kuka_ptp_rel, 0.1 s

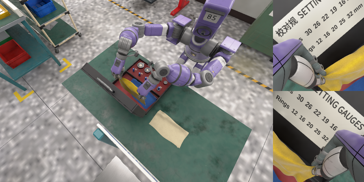R joints 136 44 -76 73 77 -77 21, 683 -248 177, 2 0 -100, 99 14 2, 0, tips 15 40 125, 22 52 126, 3 50 125, -12 47 121. L joints 131 2 -62 57 53 -87 38, 687 -49 177, 2 0 -100, -99 17 -2, 0, tips 15 -39 125, 23 -51 126, 5 -50 125, -12 -47 122. Torso joints 263. Base. Camera 971 151 919, -34 -30 -89, -65 76 -1

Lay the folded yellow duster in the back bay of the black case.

R: PTP_REL {A1 -1.86, A2 -0.22, A3 -0.41, A4 -0.14, A5 -1.27, A6 2.23, A7 0.12}
L: PTP_REL {A1 -2.01, A2 0.54, A3 -0.58, A4 0.75, A5 -1.23, A6 2.21, A7 0.84}
SET_torso({t1 7.0})
